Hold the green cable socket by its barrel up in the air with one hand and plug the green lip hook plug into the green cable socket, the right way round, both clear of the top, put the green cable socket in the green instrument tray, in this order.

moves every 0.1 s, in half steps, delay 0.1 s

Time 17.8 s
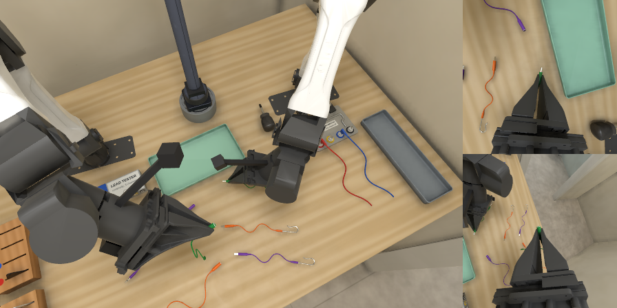C566 R492611264574564480525445420006 L498658302451587493496506600005

R520506533525462493500 L540368489462488531500
R518502534526462489500 L544388473458490529500
R515498538528460487500 L548408456455494525500
R513494538530460484500 L554424426451498518500
R512488536531462482500 L555432396446500511500
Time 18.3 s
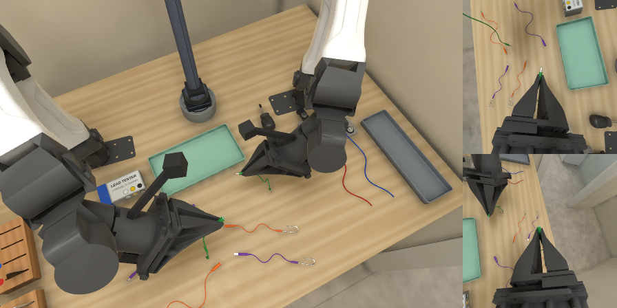C566 R495613268577563500537455419006 L506637297441575470484526595005

R516480536531462480500 L554432378441504505500
R519470539529466479500 L547430365440506498500
R531458542525470479500 L524432372442506495500
R539448543519476480500 L501438393450504494500
R539442543510484483500 L483450425462504495500
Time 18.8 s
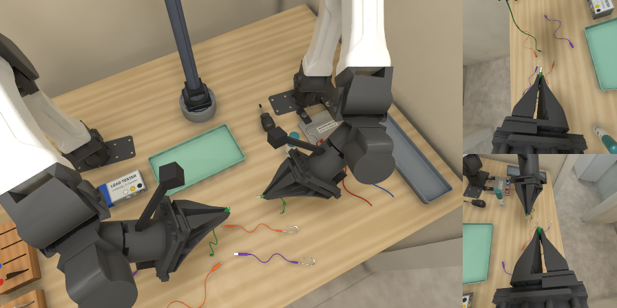C566 R498612272580556522547463420006 L515630280441565452483548586005

R535440543504490486500 L474462450
R526448534 L476474467482500498500
hold
hold
hold
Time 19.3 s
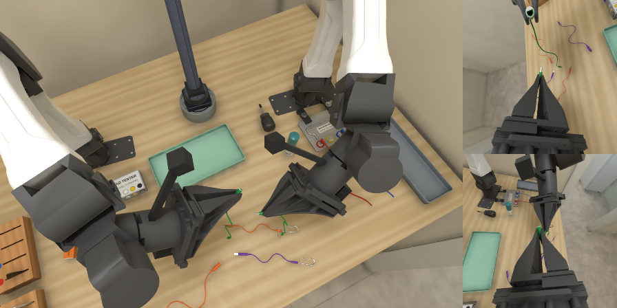C566 R502608278580552529550466421006 L512625274441560446485558580005

hold
L498490486
hold
hold
hold
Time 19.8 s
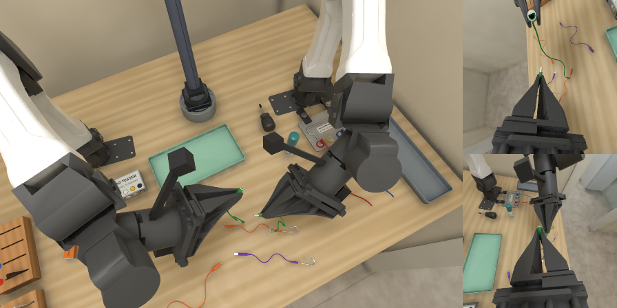C566 R503608278581552528550466420006 L512625273441559445485559580005

hold
hold
hold
hold
hold
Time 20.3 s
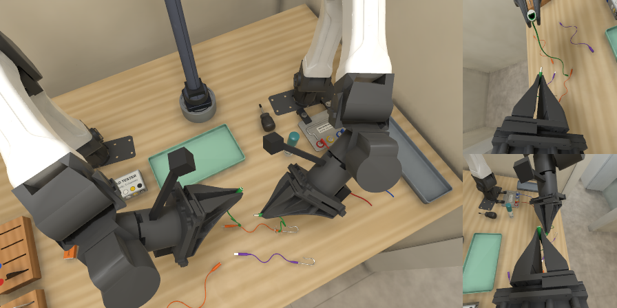C566 R503608278581552528550466420006 L512625273441559445485559580005

hold
hold
hold
hold
hold
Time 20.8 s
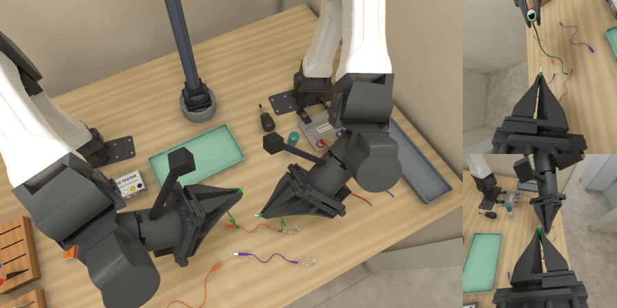C566 R503608278581552528550466420006 L512625273441559445485559580005

hold
hold
hold
hold
hold
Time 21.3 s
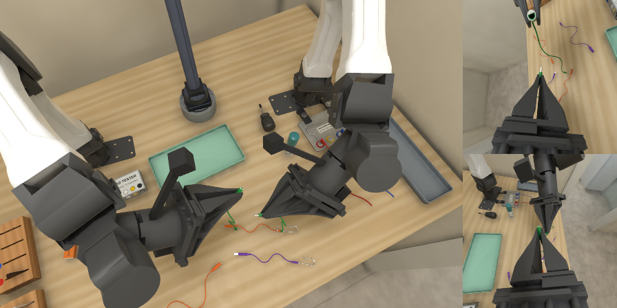C566 R503608278581552528550466420006 L512625273441559445485559580005

hold
hold
hold
hold
hold
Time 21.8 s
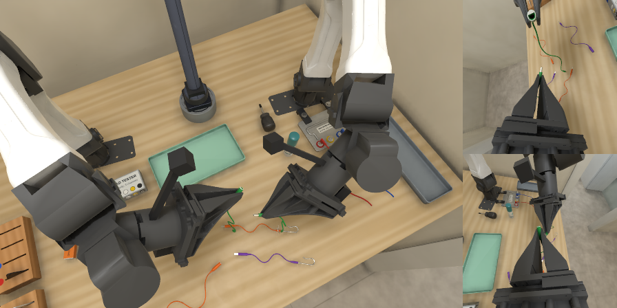C566 R503608278581552528550466420006 L512625273441559445485559580005

hold
hold
hold
hold
hold
